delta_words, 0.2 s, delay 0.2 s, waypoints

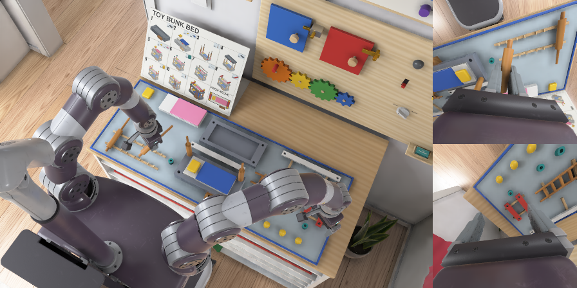R 317 1320 365, 0 100 0, -53 0 85, 94. L -235 1337 638, -2 100 4, -58 -4 81, 19. Base. Camera 2188, -1 90 43, 100 1 0

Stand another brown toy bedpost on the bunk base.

R right 0 tipaway 0 L right 100 up 20 near 50 tipaway 12 cw 21 tipright 17 close 10 B500501500
